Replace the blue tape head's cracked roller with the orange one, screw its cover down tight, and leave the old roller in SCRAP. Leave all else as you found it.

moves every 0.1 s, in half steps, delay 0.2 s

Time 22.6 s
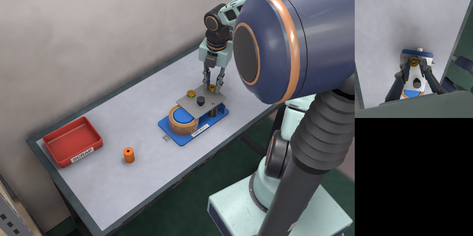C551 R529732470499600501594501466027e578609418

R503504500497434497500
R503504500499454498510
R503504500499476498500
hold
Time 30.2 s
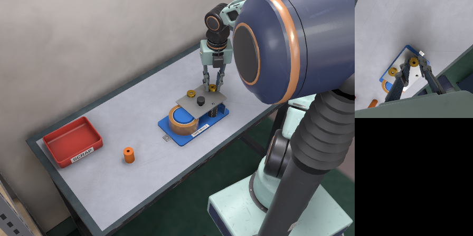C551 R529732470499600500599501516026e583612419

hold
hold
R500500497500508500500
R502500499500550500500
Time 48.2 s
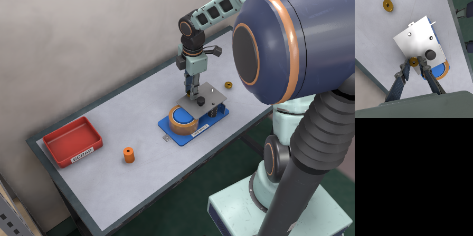C551 R511733463499600500553500415026e557605415

R504502502500384497500e539520522
R504502502500396497500
R504502502499414498500
R504502502499434498500
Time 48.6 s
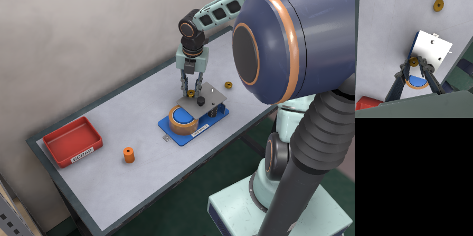C551 R511733463499600500599501486026e565608419

R504502502500454497510
R504502502500476497500
hold
hold
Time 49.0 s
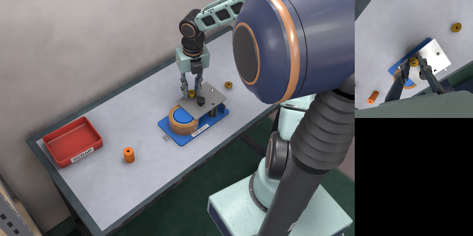C551 R511733463499600501596501529028e570611421

R499502498499508498500
R499502498500550500500
R499500498501596502500
R502498499501614502500
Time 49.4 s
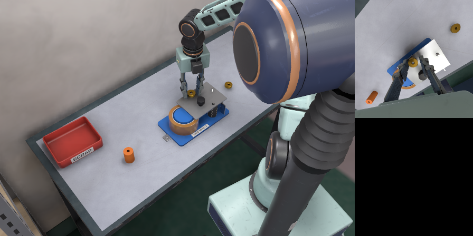C551 R511733464500600500597500524037e570612422

R500500500501616502500
R500500500501620502500
R500498500500620500500
R500498500500618500500
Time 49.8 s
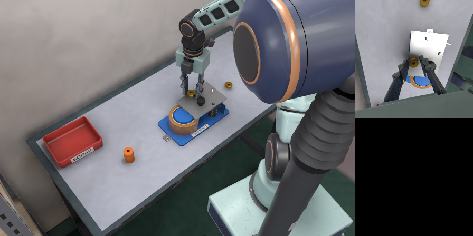C551 R511733464500600500582500443037e563607418

R500500500501616502500
R500500500501616502500
R500498500501616502500
R497498500500616500500
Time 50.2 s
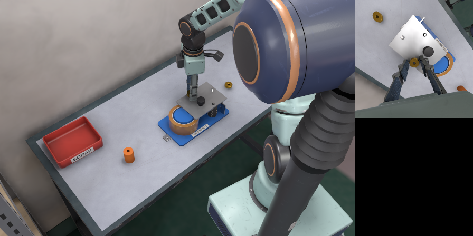C551 R511733464500600500517500401037e555604413

R499500498498618501500
R500500500501616502500
R500500500501618502500
R499500498500618500500
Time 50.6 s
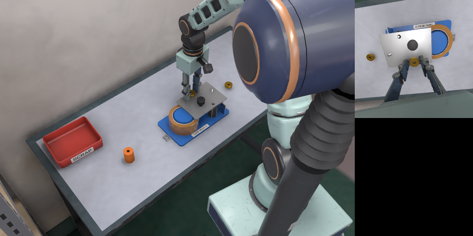C551 R511733464500600500426500433037e547602410

R500500500500616500500
R500500500500618500500
R500500500500620503500
R500500500500616503500
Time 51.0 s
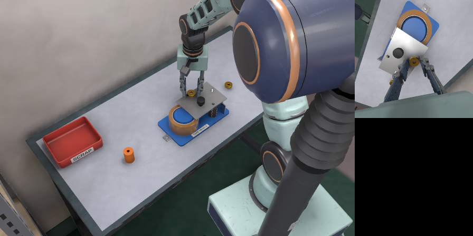C551 R511733464500600500400500504037e540602406

R500500500500618500500
R499500498500618500500
R499500498500616500500e473506486
R500500500498620501500
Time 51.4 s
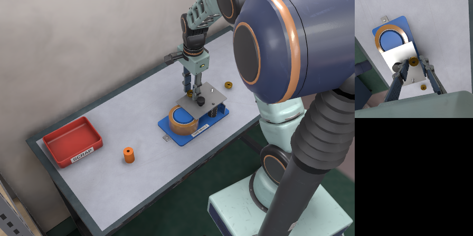C551 R511733464500600500442500582037e533602403

R500500500498618501500
R498500501500616500500
R499500498500618500500
R499500498500616500500
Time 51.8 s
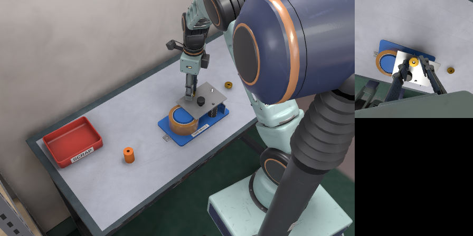C551 R511733464500600500538500592037e527603400

R500500500500610500500
R500502500500568500500
hold
hold
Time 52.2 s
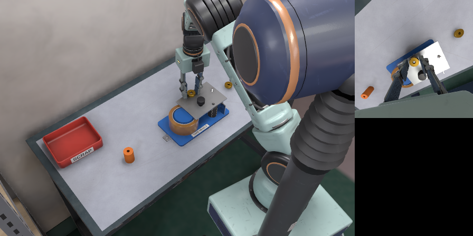C551 R511733464500600500594500535037e519606396

hold
R500500500500500500483
hold
hold
hold
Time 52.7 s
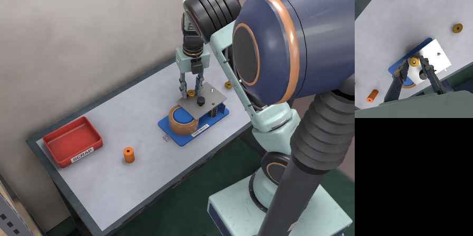C551 R511733463500600500595500531036e518606395

hold
hold
R498498501500492500500
R500498500500450500490
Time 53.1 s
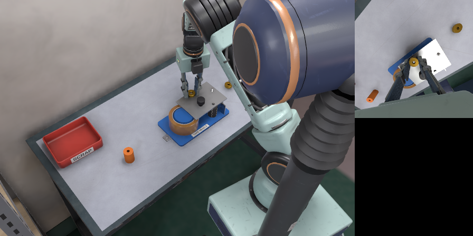C551 R511733464500600500595500531027e518606395

R500498500500406500500
R500498500500386500500
R500498500502382499500
R500498500502382499500
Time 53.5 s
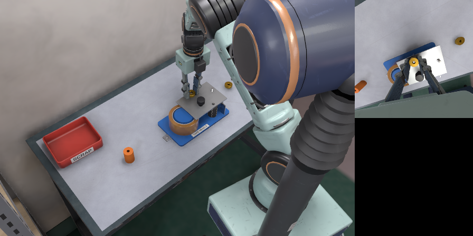C551 R511733464500600500584500555027e521605397

R500498500502382499500
R500498500502384499500
R500498500502382499500
R501498502500384500500
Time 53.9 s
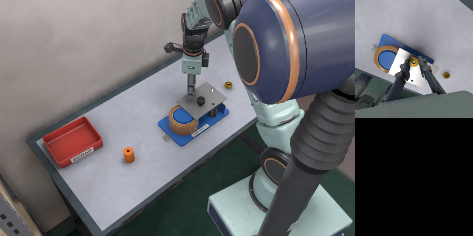C551 R511733464500600500499500600027e528603400

R501498502500382500500e539494519
R501498502500382500500
R501498502500382500500
R501500502502382499500
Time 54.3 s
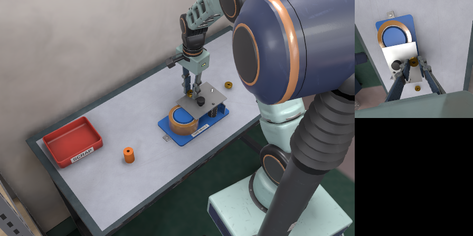C551 R511733463500600500421500562027e536602404

R501500502502384499500
R501500502500384497500
R503500500500382497500
R503500500500384497500
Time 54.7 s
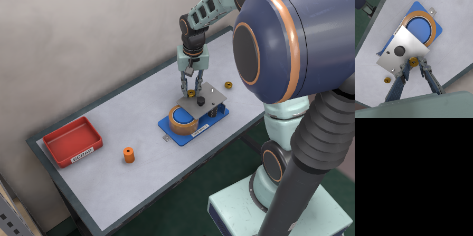C551 R511733463499600500403499478027e543602407

R504500502500384497500
R504500502500384497500
R504500502500384497500e537510516
R504500502500382497500
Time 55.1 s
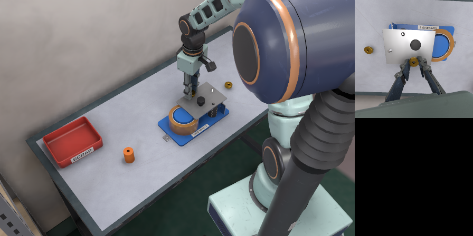C551 R511733463500600500447499415026e550603411

R504500502500384497500
R504502502499382498500
R504502502499384498500
R504502502500382497500
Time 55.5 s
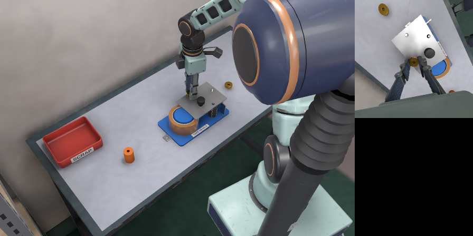C551 R511733463500600500533500405026e557605415

R504502502499384498500
R504502502499398498500
R504502502500412497500
R504502502500434497500
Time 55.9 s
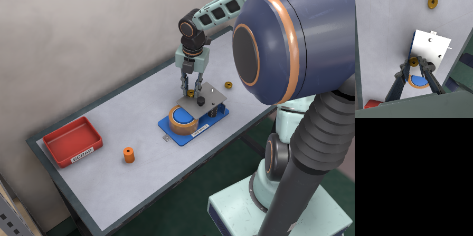C551 R511733463499600500597501476026e565608418

R504502502500456497510
R504502502500476497500
hold
hold
